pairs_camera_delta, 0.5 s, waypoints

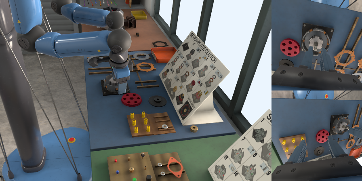R -64 -28 972, -6 57 82, -32 -79 52, 63. L -95 -108 1179, -4 82 57, -20 -56 80, 25. Base. Camera 697, 4 -82 -57

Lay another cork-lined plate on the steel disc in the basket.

R: position x=+0 y=-1 z=+0 rotation rx=-0.2 ry=+0.4 rz=+0.4 | L: position x=+20 y=-39 z=+58 rotation rx=+0.1 ry=-0.1 rz=+0.1
